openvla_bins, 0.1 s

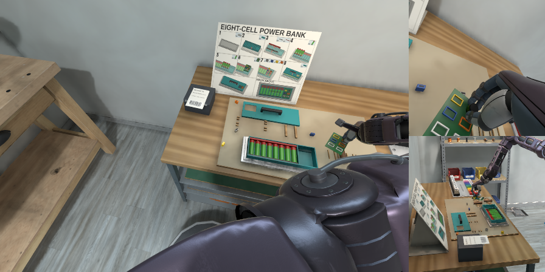R 503 12 608, 4 52 86, 71 -62 34, 8, tips 12 28 104, 20 48 105, 5 49 105, -8 35 47, -18 34 43. Base. Camera 612, 0 -55 -84

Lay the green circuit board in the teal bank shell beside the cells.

110 131 126 130 116 108 0 128 128 128 128 128 128 128 128 128 128 128 128 128 128 128 128 128 128
